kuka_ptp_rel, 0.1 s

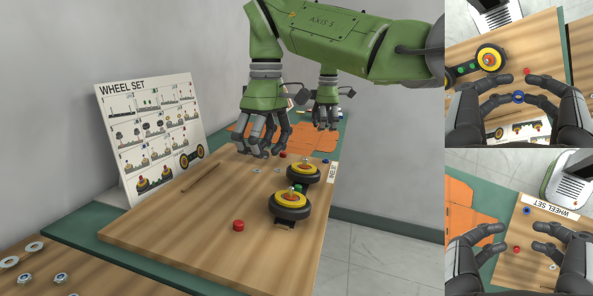R joints 44 -34 63 72 43 -127 -108, 306 -426 127, -5 -1 -100, -34 94 0, 40, tips 18 -28 131, 18 29 131, -18 28 131, -18 -28 131. L joints -24 -38 82 59 50 -136 -36, 383 67 182, -6 3 -100, 35 94 1, 16, tips 18 16 130, 18 -16 131, -18 -17 131, -18 16 130. Torso joints 821. Base. Camera 246 611 387, 36 -87 -33, -92 -39 4

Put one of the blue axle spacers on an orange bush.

R: PTP_REL {A1 1.22, A2 -0.92, A3 -2.64, A4 1.41, A5 -2.07, A6 3.44, A7 -3.17}
L: PTP_REL {A1 -2.54, A2 -0.75, A3 -0.49, A4 0.41, A5 -0.82, A6 1.44, A7 1.59}
L: SET_middle({middle_x 0.0, middle_y 0.3, middle_z -1.0})
